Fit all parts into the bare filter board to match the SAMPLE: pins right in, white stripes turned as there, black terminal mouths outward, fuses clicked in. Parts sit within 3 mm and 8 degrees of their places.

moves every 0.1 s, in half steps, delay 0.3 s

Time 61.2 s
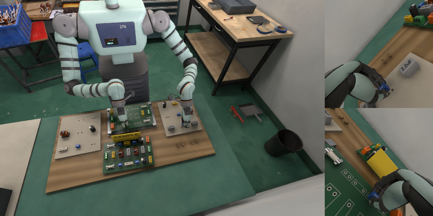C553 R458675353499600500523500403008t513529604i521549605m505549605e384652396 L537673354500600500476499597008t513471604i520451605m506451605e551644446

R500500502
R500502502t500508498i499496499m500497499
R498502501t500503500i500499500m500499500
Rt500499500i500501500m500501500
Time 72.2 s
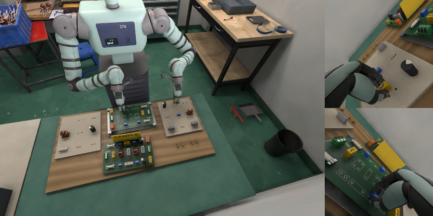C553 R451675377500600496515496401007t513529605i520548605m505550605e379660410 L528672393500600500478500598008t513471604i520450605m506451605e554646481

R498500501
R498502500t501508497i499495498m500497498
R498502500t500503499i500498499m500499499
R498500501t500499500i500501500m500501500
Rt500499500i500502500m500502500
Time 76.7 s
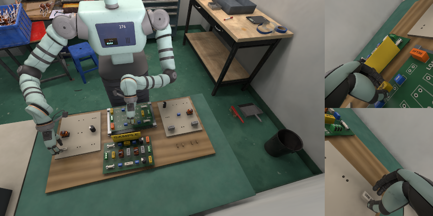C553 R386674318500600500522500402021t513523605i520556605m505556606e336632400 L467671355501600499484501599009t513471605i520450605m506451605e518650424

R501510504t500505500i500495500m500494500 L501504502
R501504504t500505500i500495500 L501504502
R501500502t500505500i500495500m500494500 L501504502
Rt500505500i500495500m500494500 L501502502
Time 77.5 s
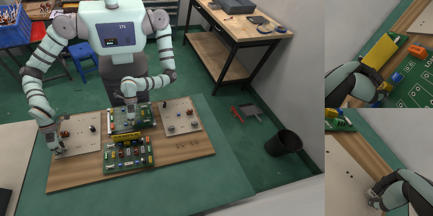C553 R386679318500600500523500403009t513527605i520549606m505549606e337634401 L467674355501600500483501599009t513471605i520450605m506451605e518650424

R501488502
R501480502t501511497i499495499 Lt499489496
R501470502
R501464502
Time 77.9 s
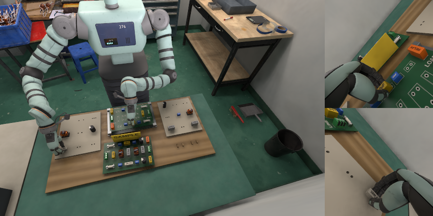C553 R386679318500600500523500403008t513528604i520549605m505549605e338634401 L467674355501600500483501599009t513471605i520450605m506451605e518650424

R501474502i499495498
hold
hold
hold
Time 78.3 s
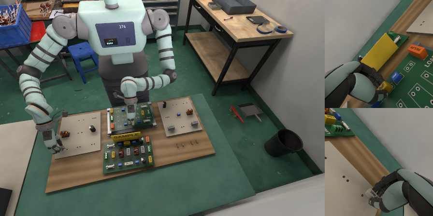C553 R386673318500600500523500403008t513529604i520549606m505549605e336632400 L467674355501600500483501599009t512471604i520450605m506451605e518650424

L501500502
L501502502t500491497i500503499m500505498
L501502502t500497500i500501500m500502500
R503494503 L501500502t500501500i500499500m500499500
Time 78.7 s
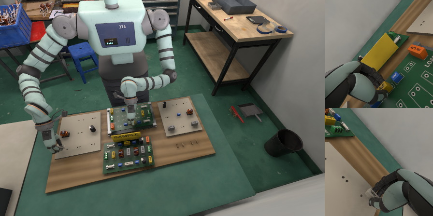C553 R386673318500600500523500403008t513529604i520549605m505549605e336632400 L467674355501600500483501599009t512471604i520450605m506451605e518650424

R506482508 Lt500501500i500498500m500499500
R515470514 L501494502t500502500i500498500m500498500
R536464531500500500500 L501484502t500502500i500497500m500497500
R558462550500500498500 L505472503t500503500i500497500m500496500
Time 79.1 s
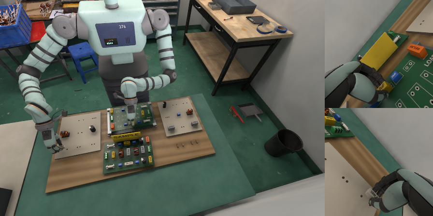C553 R387673318500600500523500403008t513529604i520549605m505549605e336632400 L467675355501600499483501599011t512473605i520449605m506450606e518650424

R577474565 L522464509i500498500m500496500
R590488574 L542462514500498500500
R595494579500498500500 L571474521e548500523
R595496579 L596490528500498500500i500499500m500500499e573498539
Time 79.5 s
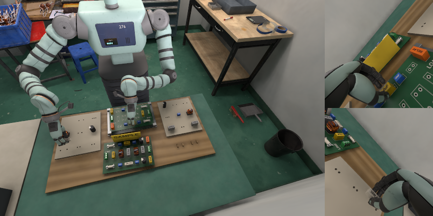C553 R396666326501600500523500403007t513529604i520549605m505549605e336631400 L468671355501600500483501599017t512475605i520446605m506446606e518650424

R595496579 L610496532500498500500t501500500e582496552
R595496579 L614498532500496500500e583490558
R595498579502498499500 L615502535
R593498577 L615504535502496500500
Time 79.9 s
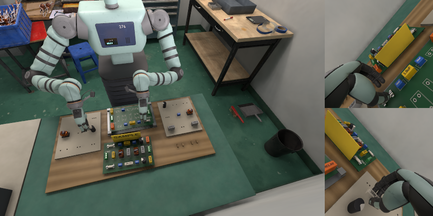C553 R416665343501600499523499403007t513529604i520549605m505549605e344637398 L485667360501600499482501598019t512476605i520445605m506445605e528651430

R593498579 L616508533
R593496579 L612514532500498500500
R588498574500498498500 L598516529500498500500
R580502570 L580516525t500501500i500499500m500499500
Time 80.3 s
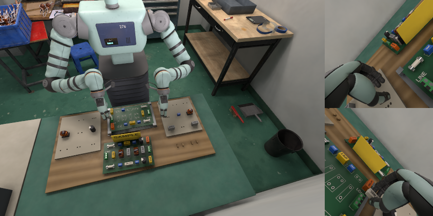C553 R438665360501600500524500403007t513529604i520549605m505549605e360647396 L511668367500600500479500598019t513476605i520445605m506445605e547647445

R561512555 L550512516500498498500
R539522536e531506507 L523508507
R516524518 L507502504
R503518505
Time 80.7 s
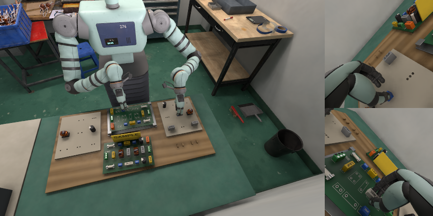C553 R457666376502600500525500403007t513529604i520549605m505549605e381656401 L531672373500600500478500598020t513477605i520444605m506444605e558641460

R498512501
R497506503
R500502502
R500502502
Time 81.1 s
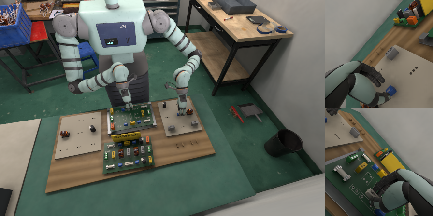C553 R461671379502600500525500403007t513529604i520549605m505549605e385656402 L533673373500600500478500597021t513477605i520444605m506444605e559640463

R498500501
hold
hold
hold
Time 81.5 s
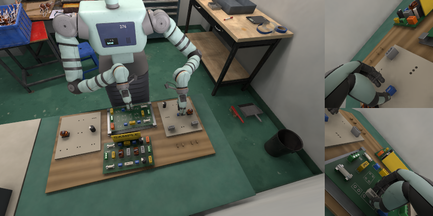C553 R461672380502600500525500403007t513529604i520549605m505549605e384656402 L533673373500600500478500597021t513477605i520444605m506444605e559640463

hold
hold
R494498501 L496496501
L494496501
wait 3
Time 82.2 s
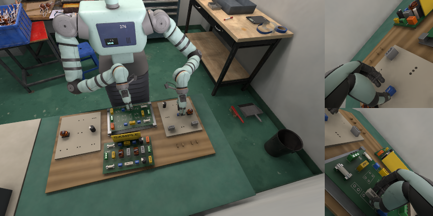C553 R460672380502600500525500403007t513529604i520549605m505549605e384656402 L533673373500600500478500597021t513477605i520444605m506444605e559640463

R498500501 L498506501
R498504501498498501500 L498516501
R498506501 L498518501500498500500
R498506501 L498518501t500496500i500502500m500502500
R498504501 L498514501t500494500i500504500m500504500
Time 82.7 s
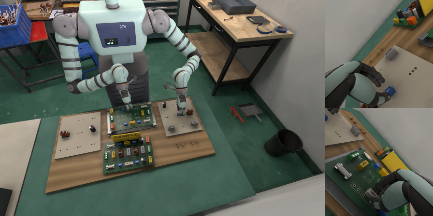C553 R460673379502600500525500403007t513529604i520549605m505549605e383656402 L533674373500600500478500597021t513477605i520444605m506444605e559641463

R500504502 L498506501m500504500
R500504502 Lt500495500i500504500m500505500
R498504501 L498498501t500495500i500504500m500505500
Lt500495500i500504500m500505500
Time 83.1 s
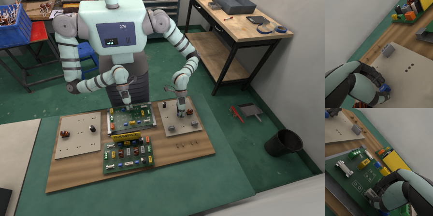C553 R460674379501600499526499403007t513529604i520549605m505549605e383656402 L533678373500600500477500597017t513475605i520445605m506445605e558643463

Lt500498499i500501500m499500500
Lt500494498i500501499m499502499
Lt501490496i499503499m499504498
L498490501t501488495i499505498m500505497
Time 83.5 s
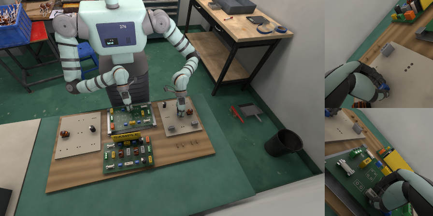C553 R460676379501600499526499403007t513529604i520549605m505549605e382656401 L533678373500600500477500597009t513471605i520449605m506450606e557643464

L498480501t501489496
L498470501i499506498m500506498
L498464501
L498474501
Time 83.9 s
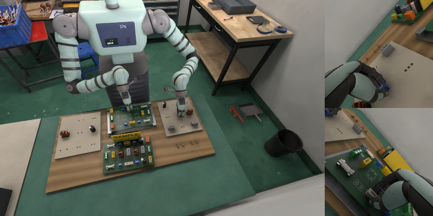C553 R460676379501600499526499403007t513529604i520549605m505549605e382656401 L533678373500600500477500597008t513469604i520449605m505449605e557643463

hold
hold
hold
R498500501
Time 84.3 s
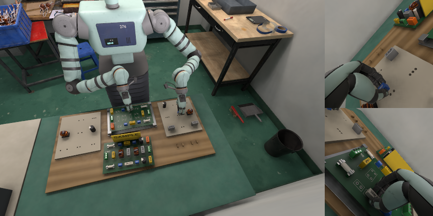C553 R460676379501600499526499403007t513529604i520549605m505549605e382656401 L532672373500600500477500597008t513470604i520449605m506450605e559641462

R498502501t500508498i500496499m500497499
R498502501t500503500i500499500m500499500
Rt500499500i500501500m500501500
Rt500499500i499501500m500501500
R498494501t500498500i500502500m500502500 L498494501
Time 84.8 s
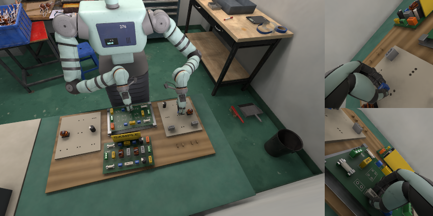C553 R460676379501600499526499403008t513529604i520549605m505549605e382656401 L533672373500600500477500597008t513470604i520449605m506450605e559641462

R496482501t500498500i500503500m500502500 L491482502
R492468498t500497500i500503500m500503500e505498497 L479468503
R476460490i500503500m500504500e491494494 L451454507500502500500
R454458479498500500500e469492493 L423446513
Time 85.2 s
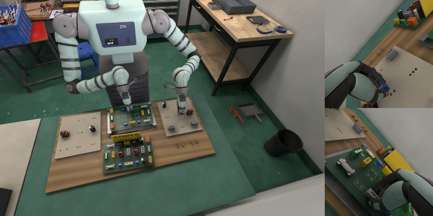C553 R460676379501600499526499403012t513526605i520551605m506551606e382656401 L532672373500600500477500597008t513470604i520449605m506450605e559641462

R424474464496500499500e431482488 L398456515498502500500
R401490450494502499500e395468484 L381472516498504500500
R390496444494502499500e378454488 L377492517
R388498443494502499500e375444500 L377510519500502500500
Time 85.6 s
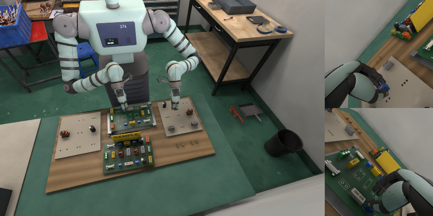C553 R453668376502600498526498403018t513524605i520554605m506555606e379655401 L520662375500600499478501597008t513470604i520449605m506450606e558641457

R387496445494502501500e378436511 L379520519500504500500
R387496445494502501500e386430523 L382526520498504500500
R388498443494502499500e396426531 L397528519
R388498443492502498500e409422536 L414526515500502500500
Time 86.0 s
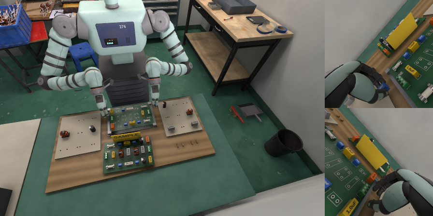C553 R429668363503600494524493403018t513524605i520554605m506555606e353645399 L493662379501600498480502598008t513470604i520449605m506450606e544649445

R390496444492502500500 L444520510t500490497m499506496
R394496445494500501500 L474512506
R405498451494500499500 L493506504
R419496459494502499500t500498500i500502500m500502500
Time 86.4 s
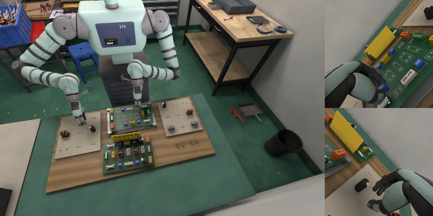C553 R403668350503599489523488403018t513524605i520555605m506555606e330629405 L471669382502600498481502598008t513470604i520449605m506450606e526657440

R447496473t500495500i500505500m500505500
R474496488
R490498498 L502500500
R500498502498500500500 L502502500
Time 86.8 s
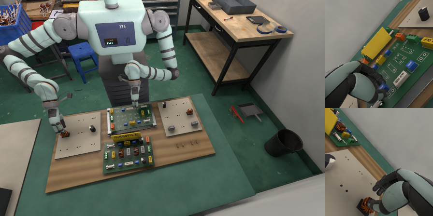C553 R383667339504599485523485404020t513523605i520555605m506556606e319615413 L469670382501600498482502598008t512470604i520450605m505450604e524658440

L501502502
L501502502
Lm500505499
hold
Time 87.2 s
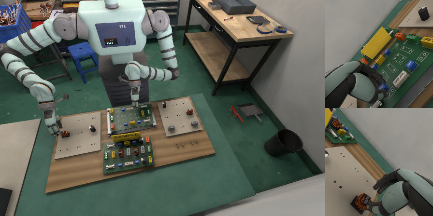C553 R381668338504599485523484404028t512519605i520559605m506560606e318613414 L469671382501600498482502598008t512470604i520450605m505450604e524658440

hold
hold
hold
R505496503 L505498503
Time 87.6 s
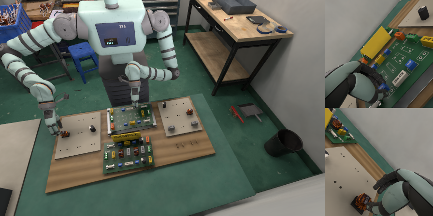C553 R381668338504599484523484404028t512519605i520559605m506560606e318613414 L469671382501600498482502598008t512470604i520450605m505450605e525658440

hold
hold
hold
R502510500 L501500502
R504524501 L501504502500500502500
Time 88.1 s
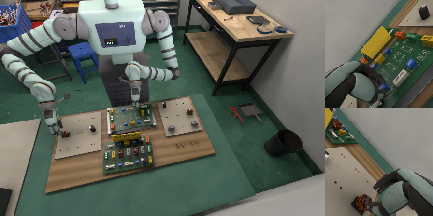C553 R381668338504599484523484404028t512519605i520559605m506560606e318613413 L470672382501600498482502598008t512470604i520450605m505450605e525658440

R504528501 L501506502
R501526502t500504500i500497500m500496500 L501506502
R501520502t500506500i500494500m500494500 L501504502
R501510502t500506500 L501504502e507494496
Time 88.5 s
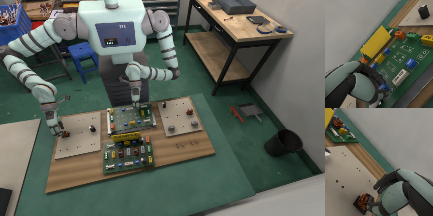C553 R382671338504599484523484404028t512519605i520559605m506560606e319615414 L470672382501600498482502598008t512470604i520450605m505450605e526657440

R501502502t500505500i500494500m500494500 L501504502
Rt500505500i500494500m500494500 L501504502
Rt500505500i500494500m500494500
Rt500502499i500498499m500498499
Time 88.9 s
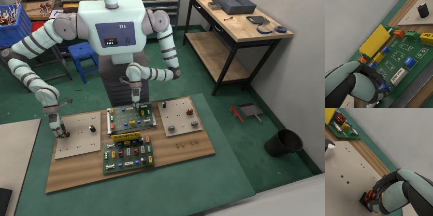C553 R382676337504599484523484404019t513524605i520555606m506555606e320619414 L470674382501600498482502598008t512470604i520450605m505450605e527657440

R501498502502500500500t501506498i499497498m499497498
Rt501511496i499495498m499496497
Rt501512496m499495497
R501494502m500495498
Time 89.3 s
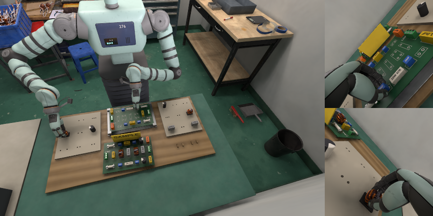C553 R382676337504599484523484404013t512525605i521551606m506551606e320619414 L470675382501600498482502598008t512470604i520450605m505450605e527656440

R501488502i499494498
R501480502t502511497
R501470502
R501464502 Lm500506497
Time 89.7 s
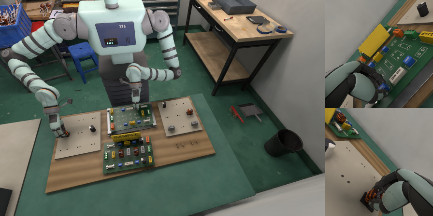C553 R382676337504599485523485404012t512527604i520552606m505551605e320619414 L470675382501600498482502598008t512470604i520450605m505450605e527657440

R501474502
hold
hold
hold
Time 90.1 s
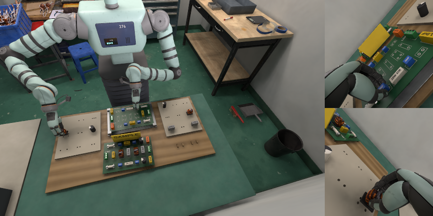C553 R382671337504599485523485404012t512526604i520551605m506551605e319615413 L470675382501600498482502598008t512470604i520450605m505450605e527657440

R507482506500496500500 L501500502
R520466511500488500500 L501502502t500492498i500503499m500504498
R545454519500472500500 L501502502t500497499i500501499m500501499
R571450529500456500500 L501500502t500501500i500499500m500499500
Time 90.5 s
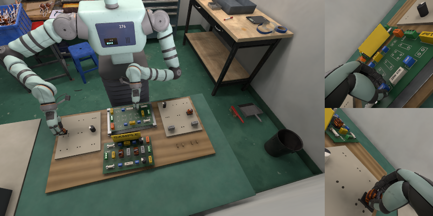C553 R382670337504599485523485404012t512526604i520551605m506551605e319615413 L470675382501600498482502598008t512470604i520450605m506450605e527657440

R594462538500444500500 Lt500501500i500498500m500499500
R609478542500434500500 L501494502t500502500i500498500m500498500
R615490545500428498500 L501484502t500502500i500497500m500498500
R615498545502428499500 L506472501t500503500m500497500
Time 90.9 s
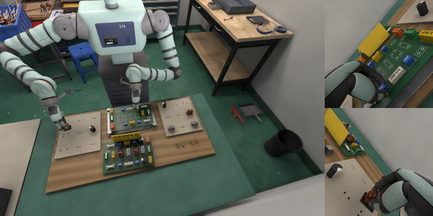C553 R391661341507599486542485410012t512526604i520551605m506551605e319609410 L470676382501600498482502598009t512471605i520449605m506449605e528656440

R615506545502428499500 L522464501t500504500i500499500
R617512546502428499500 L541462499498498500500
R617516546500428498500 L570476498496498499500e560478514
R615520545500430500500 L597490498494498499500i500499500e595460524
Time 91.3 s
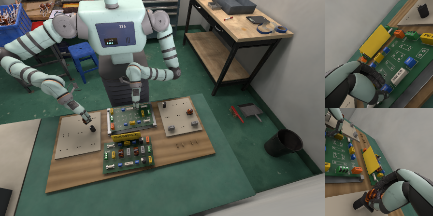C553 R416659351512599492581485443012t512526604i520551605m506551605e326611399 L470673382500600498482502598014t512473605i520446605m506447605e527657440

R606520541500438500500 L612494497494498499500t501500500e606450541
R586518534502448500500 L618496496494498499500e601442552
R554512525500466498500 L618496496494498499500e593436559
R525506514500482498500 L616498496494498499500e582432562
